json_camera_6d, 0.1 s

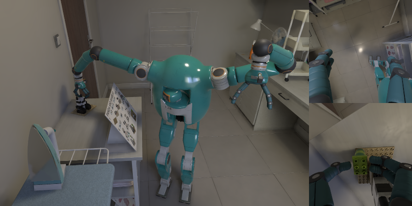R -577 -40 1708, 1 87 49, 94 16 -30, 38, tips 0 -28 129, 12 26 130, -12 27 130. L 425 0 936, -6 95 30, -95 -14 27, 126, tips 0 75 145, 12 -74 147, -12 -74 147. Base. Camera 1618, -1 -87 -49
{"right": {"position": [-0.577, -0.040, 1.708], "rotation": [0.345, -0.461, 0.818, 0.939, 0.163, -0.304], "gripper": 0.038, "thumb": [0.000, -0.028, 0.129], "index": [0.012, 0.026, 0.130], "middle": [-0.012, 0.027, 0.130]}, "left": {"position": [0.425, 0.000, 0.936], "rotation": [-0.296, 0.268, -0.917, -0.953, -0.140, 0.267], "gripper": 0.126, "thumb": [0.000, 0.075, 0.145], "index": [0.012, -0.074, 0.147], "middle": [-0.012, -0.074, 0.147]}, "base": [0.000, 0.000, 0.000]}

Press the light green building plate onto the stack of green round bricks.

{"right": {"position": [-0.577, -0.041, 1.708], "rotation": [0.345, -0.461, 0.818, 0.939, 0.163, -0.304], "gripper": 0.040, "thumb": [0.000, -0.030, 0.129], "index": [0.012, 0.029, 0.131], "middle": [-0.012, 0.029, 0.131]}, "left": {"position": [0.425, 0.000, 0.936], "rotation": [-0.296, 0.268, -0.917, -0.953, -0.140, 0.267], "gripper": 0.126, "thumb": [0.000, 0.075, 0.145], "index": [0.012, -0.074, 0.147], "middle": [-0.012, -0.074, 0.147]}, "base": [0.000, 0.000, 0.000]}
